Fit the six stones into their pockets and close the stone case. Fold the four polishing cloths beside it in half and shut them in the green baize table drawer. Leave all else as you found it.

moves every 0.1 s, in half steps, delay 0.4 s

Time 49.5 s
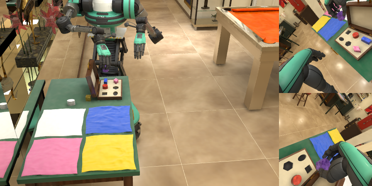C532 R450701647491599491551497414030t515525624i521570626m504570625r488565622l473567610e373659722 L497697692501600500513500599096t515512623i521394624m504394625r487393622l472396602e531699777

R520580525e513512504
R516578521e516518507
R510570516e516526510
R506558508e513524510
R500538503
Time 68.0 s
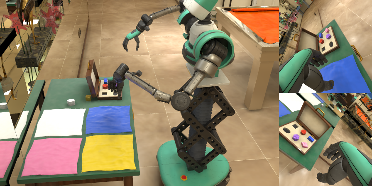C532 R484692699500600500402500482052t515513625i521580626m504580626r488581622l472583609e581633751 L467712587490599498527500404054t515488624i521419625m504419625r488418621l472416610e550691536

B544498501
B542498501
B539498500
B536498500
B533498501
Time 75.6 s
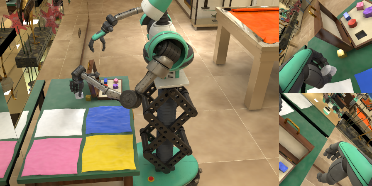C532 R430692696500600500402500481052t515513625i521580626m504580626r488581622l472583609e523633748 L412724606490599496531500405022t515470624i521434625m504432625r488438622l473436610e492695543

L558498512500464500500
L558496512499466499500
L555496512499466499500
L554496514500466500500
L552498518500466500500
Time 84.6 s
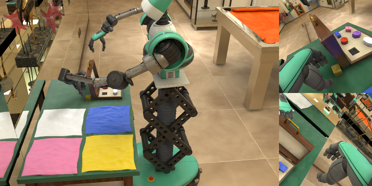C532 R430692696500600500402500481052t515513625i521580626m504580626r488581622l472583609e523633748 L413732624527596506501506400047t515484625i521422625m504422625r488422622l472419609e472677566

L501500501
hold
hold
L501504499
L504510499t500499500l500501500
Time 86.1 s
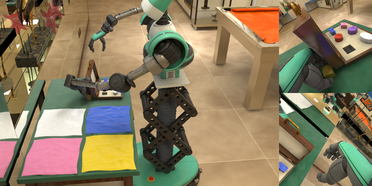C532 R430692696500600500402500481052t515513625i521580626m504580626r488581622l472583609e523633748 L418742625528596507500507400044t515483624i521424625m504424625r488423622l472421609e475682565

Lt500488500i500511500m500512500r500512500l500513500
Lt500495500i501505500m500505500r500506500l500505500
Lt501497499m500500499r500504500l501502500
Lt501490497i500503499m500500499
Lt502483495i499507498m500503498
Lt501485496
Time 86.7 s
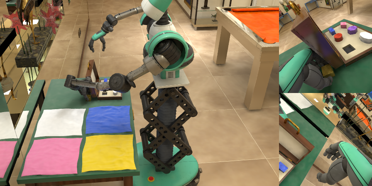C532 R430692696500600500402500481052t515513625i521580626m504580626r488581622l472583609e523633748 L418742625528596507500507400028t515475625i521432625m504432626r488432622l472432609e476682565

Lt501485496i500510497m500507498r500502500l500503500
Li500511497
hold
hold
hold
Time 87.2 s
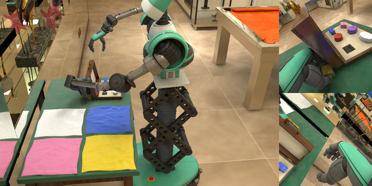C532 R430692696500600500402500481052t515513625i521580626m504580626r488581622l472583609e523633748 L418742625528596507500507400027t515472623i521431625m504431625r488434622l473432609e476682565

hold
L500496500
hold
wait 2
L496488496
L487476490
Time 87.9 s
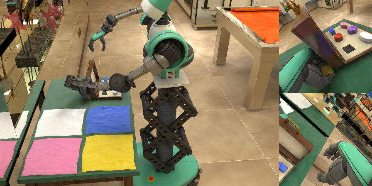C532 R430692696500600500402500481052t515513625i521580626m504580626r488581622l472583609e523633748 L418742625528596507500507400026t515473624i521432625m504432625r488436622l473434609e476682565

L477458475500496500500
L474450461499492499500
L476448439499486499500
L483456427500482500500
L498466428500474500500e528520418
L515472442500468500500e543528414
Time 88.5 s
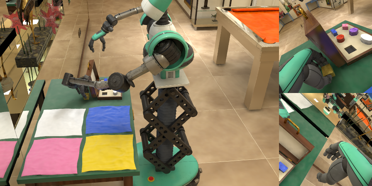C532 R429692696500600500402500481052t515513625i521580626m504580626r488581622l472583609e523633748 L414735621527596507503507400026t515473624i521432625m504432625r488436622l473434609e474680562

L534482460500466497500e555536419
L544488476501466499500e563536430
L551494486500466500500
L549490487500464500500
L549492487501464499500
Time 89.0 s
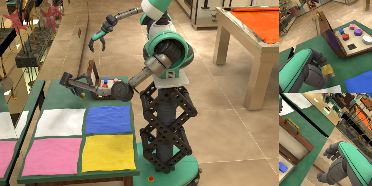C532 R429692696500600500402500481052t515513625i521580626m504580626r488581622l472583609e523633748 L415726605525596513527506404026t515473624i521432625m504432625r488436622l473435609e482685542

L548492491501464499500
L545494503501466499500
L542498514501466499500
L540498520500466500500
L538498524499464499500
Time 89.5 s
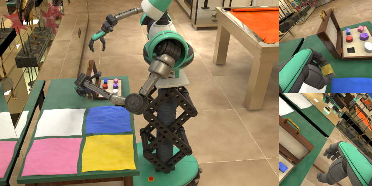C532 R430692696500600500402500481052t515513625i521580626m504580626r488581622l472583609e523633748 L426725602520596520553507415026t515473624i521432625m504432625r488436622l473435609e496691530

L538498527500464497500
L540500525501466499500
L540500525500466500500
L538498527500464500500
L537498528500464500500
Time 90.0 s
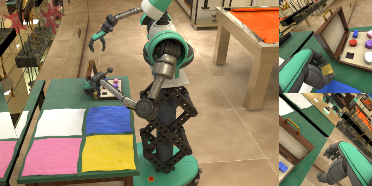C532 R430692696500600500402500481052t515513625i521580626m504580626r488581622l472583609e523633748 L437724607512596525579506439026t515473624i521432625m504432625r488436622l473435609e511695524

L534498528500464500500
L526498537499464499500
L514500548497466500500
L505500558497466500500
L499502564497466500500
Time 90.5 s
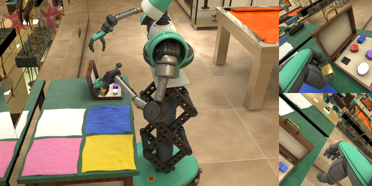C532 R430692696500600500402500481052t515513625i521580626m504580626r488581622l472583609e523633748 L446724613504596528593506463026t515473624i521432625m504432625r488436622l473435609e519701527

L493508567496466501500
L486518562494470500500
L483532545497482500500e486506554
L482540524500492500500e490502521
L486536509
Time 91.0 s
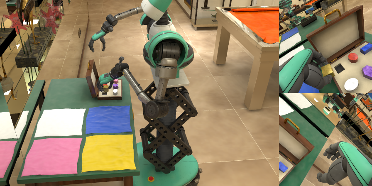C532 R430692696500600500402500481052t515513625i521580626m504580626r488581622l472583609e523633748 L447726628495596526600506497026t515473624i521432625m504432625r488436622l473435609e522710550

L492522503
L497510500
hold
hold
hold
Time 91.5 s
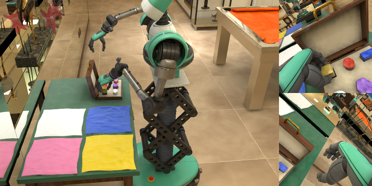C532 R429692696500600500402500481052t515513625i521580626m504580626r488581622l472583609e523633748 L444734635493597524600506506026t515473624i521432625m504432625r488436622l473435609e520711558

hold
L501500499
L501502499501500501500
L500504500
L500504500501498501500
L500506500
L500506500
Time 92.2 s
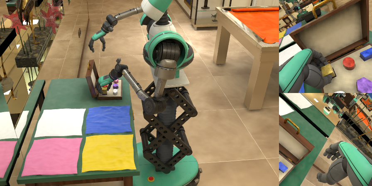C532 R430692696500600500402500481052t515513625i521580626m504580626r488581622l472583609e523633748 L444735635493597525600506505026t515473624i521432625m504432625r488436622l473435609e520711557

L500508500
L501508499
L501510499
L500508500
L500508500
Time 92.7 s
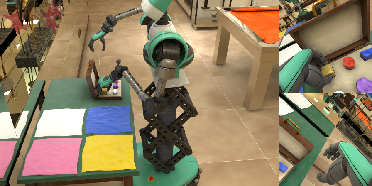C532 R430692696500600500402500481052t515513625i521580626m504580626r488581622l472583609e523633748 L443736635492596525600507506026t515473624i521432625m504432625r488436622l473435609e521711557

L500506500
hold
hold
L501500499
hold
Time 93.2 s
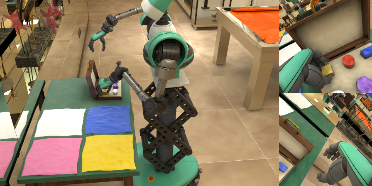C532 R430692696500600500402500481052t515513625i521580626m504580626r488581622l472583609e523633748 L443739635492596525600507506026t515473624i521432625m504432625r488436622l473435609e522711557

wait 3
L500502500
Lt500485496m501506499
hold
hold
L500502500500500500500t500491498i499506499m500504499
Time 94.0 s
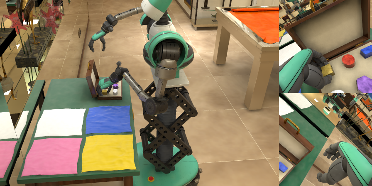C532 R430692696500600500402500481052t515513625i521580626m504580626r488581622l472583609e523633748 L444739635492596525600507506026t515473624i521432625m504432625r488436622l473435609e522711557

Lt500498500i500501500m500501500
Lt501501500i500499500m500499500r500499500l500499500
Lt501501500i500498500m500498500r500498500l500498500
Lt500502500i500498500m500498500r500497500l500497500
Lt500502500i500497500m500497500r500496500l500497500
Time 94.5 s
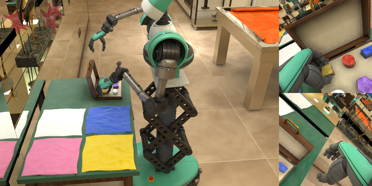C532 R430692696500600500402500481052t515513625i521580626m504580626r488581622l472583609e523633748 L443739635492596525600507506027t514473624i521432625m505431626r488437621l473435609e522711557

Lr500496501
Lt500502500i500500499m500497500r500496501
Lt500503500i500501500l500499500
Lt500502500m500500499
L500496497r500497500
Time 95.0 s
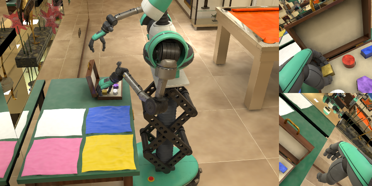C532 R430692696500600500402500481052t515513625i521580626m504580626r488581622l472583609e523633748 L444739635492596525600507506032t515476624i521429625m505429626r488435621l473432609e522711557

L501484496
L503466492t500501500i500499500m500498501r500498500l500498500
L506446480r499500500
L504438462499500499500t500503500i500497500m500497500r500496500l500494500
L498446439494498497500t500503500i500497500r500494500l500493500e489492466
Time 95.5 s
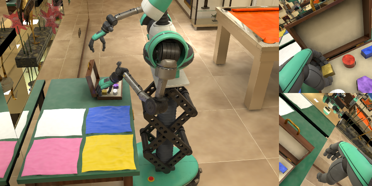C532 R430692696500600500402500481052t515513625i521580626m504580626r488581622l472583609e523633748 L444739635492597525600507506035t515478624i521428625m505427625r488431621l473430609e522711557

L491460421491498494500t500504500i500496500m500497500r500493500l500493500
L488468412491498494500t500503500i500497500
L490468411491498494500t500504500i500496500m500497500r500496500l500496500
L490468411491498494500
L490468411491498494500t500503501i500497500m500498500r500497500l500497500
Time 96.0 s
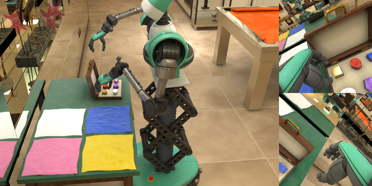C532 R430692696500600500402500481052t515513625i521580626m504580626r488581622l472583609e523633748 L444727627492597524600506507040t515480624i521426625m504424625r488427621l473425609e521711553

L490470411493498496500
L490474411493500496500t501502500i500498500m500498500r500498500l500498500
L491478410494504497500e508472438
L490480408493508499500t500502500r500499500e514468435
L490480408494510500500i500499500r500499500l500499500e519466438
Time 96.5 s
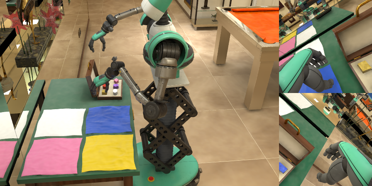C532 R430692696500600500402500481052t515513625i521580626m504580626r488581622l472583609e523633748 L441718602497599516600502508050t514486624i521420625m504421625r488420621l472418609e521706538

L490482408494510500500i500499500m500499500r500498500
L491484407494510500500t500501500i500499500l500499500
L491484412494508500500i500499500m500499500
L491486427497506500500
L494488443497506500500
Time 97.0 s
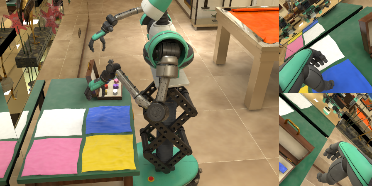C532 R430692696500600500402500481052t515513625i521580626m504580626r488581622l472583609e523633748 L439712578499599511600500503055t515488625i521419625m504419625r488418621l472416609e525698522

L497492463
L497496480
L499498493
hold
hold
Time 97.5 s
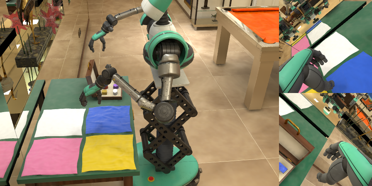C532 R430692696500600500402500481052t515513625i521580626m504580626r488581622l472583609e523633748 L437709559500600508600500496056t515489625i521418625m504418625r488417621l472415609e530691513

B499501500
B495503500
B489508500
B482513500
B475518500
B469522500
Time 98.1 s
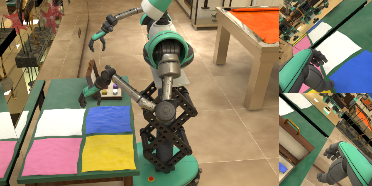C532 R430692696500600500402500481052t515513625i521580626m504580626r488581622l472583609e524633748 L437708557500600507600500496056t515489625i521418625m504418625r488417621l472415609e530691513

B465526500
L503498497500502500500 B461529500
B457531500
L501500499 B455533500
B453534500
